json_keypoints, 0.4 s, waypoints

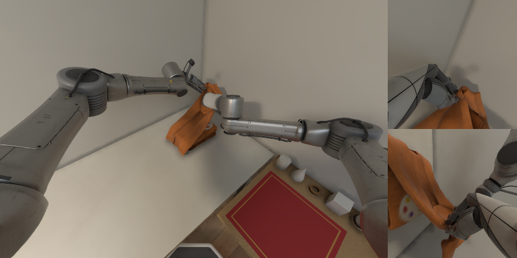R 757 -101 203, 71 -31 -63, 45 89 7, 0, tips 17 39 135, 26 54 136, 7 56 136, -11 50 130. L 866 -53 235, 4 -78 -63, -96 -22 20, 0, tips 17 -43 135, 27 -58 136, 6 -57 136, -11 -51 132. Base. Head 0 46. Camera 138 -1 671, 69 0 -72, 0 -100 0
{"right": {"points": [671.3, -63.7, 278.9, 752.4, -109.5, 202.5, 761.3, -91.6, 203.9], "thumb": [16.6, 39.2, 134.8], "index": [26.1, 54.0, 135.5], "middle": [6.8, 56.3, 135.8], "ring": [-11.4, 49.9, 130.4]}, "left": {"points": [860.7, 40.2, 310.0, 856.4, -55.1, 236.6, 875.5, -50.8, 232.6], "thumb": [17.3, -43.1, 134.7], "index": [26.6, -57.7, 136.5], "middle": [5.8, -56.9, 136.4], "ring": [-11.2, -51.0, 131.7]}, "base": [0.0, 0.0, 0.000], "head": [0.001, 0.805]}

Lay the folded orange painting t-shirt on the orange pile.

{"right": {"points": [679.2, -77.1, 275.8, 767.6, -129.6, 213.1, 776.2, -111.5, 213.3], "thumb": [18.3, 57.4, 128.2], "index": [22.8, 44.2, 132.1], "middle": [6.2, 50.0, 132.8], "ring": [-11.4, 49.7, 130.3]}, "left": {"points": [870.5, 27.0, 310.3, 871.3, -74.9, 246.2, 890.6, -70.9, 243.1], "thumb": [18.9, -60.2, 128.1], "index": [22.6, -46.2, 132.1], "middle": [5.7, -50.4, 133.2]}, "base": [0.1, 0.0, 0.000]}
